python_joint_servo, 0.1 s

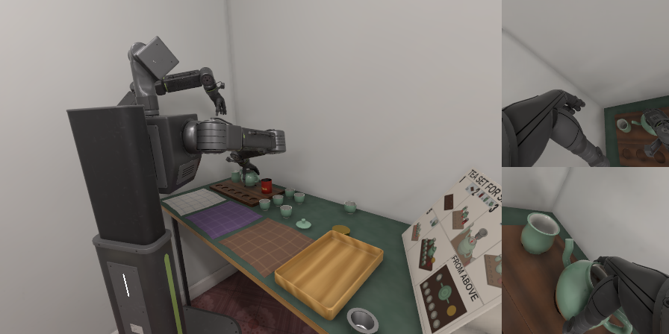R joints 77 32 -98 89 41 -69 87, 606 -136 64, 0 0 -100, 96 -27 0, 81, tips 13 -7 103, 17 100 96, 3 95 103, -11 93 101, -24 91 83. L joints 126 12 -99 76 91 -81 65, 568 -17 439, 0 0 -100, -100 0 0, 81, tips 13 10 103, 18 -89 104, 3 -90 105, -11 -90 102, -24 -88 86. Torso joints 687. Base. Camera -581 -550 483, 91 31 -27, 30 -95 -6
right.servo_j([1.350, 0.555, -1.712, 1.553, 0.709, -1.210, 1.521])
right.gripper.move(0.081)
right.move_thumb(0.013, -0.007, 0.103)
right.move_index(0.017, 0.100, 0.096)
right.move_middle(0.003, 0.095, 0.103)
right.move_ring(-0.011, 0.093, 0.101)
right.move_little(-0.024, 0.091, 0.083)
left.servo_j([2.199, 0.202, -1.723, 1.330, 1.590, -1.416, 1.127])
left.gripper.move(0.081)
left.move_thumb(0.013, 0.010, 0.103)
left.move_index(0.018, -0.089, 0.104)
left.move_middle(0.003, -0.090, 0.105)
left.move_ring(-0.011, -0.090, 0.102)
left.move_little(-0.024, -0.088, 0.086)
torso.move(0.687)
base.move(0.000, 0.000, 0.000)

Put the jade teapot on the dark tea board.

right.servo_j([1.340, 0.552, -1.714, 1.544, 0.700, -1.202, 1.524])
right.gripper.move(0.077)
right.move_thumb(0.011, 0.012, 0.105)
right.move_middle(0.004, 0.079, 0.106)
right.move_ring(-0.010, 0.087, 0.103)
right.move_little(-0.024, 0.090, 0.083)
left.servo_j([2.199, 0.202, -1.723, 1.331, 1.590, -1.416, 1.128])
